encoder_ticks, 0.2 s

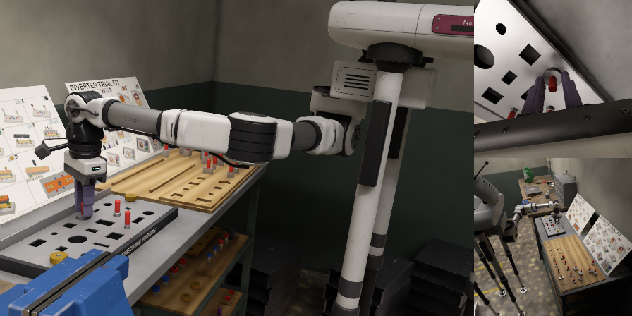R joints -85 94 90 84 86 91 112, 666 395 907, 0 1 -100, 93 -37 0, 26. Torso joints 617. Camera -30 1107 1294, 42 -87 -25, -89 -45 9
1081,3119,3068,3007,3029,3081,3326,26,617

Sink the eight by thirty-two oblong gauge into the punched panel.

1081,3131,3058,3005,3018,3093,3327,26,617
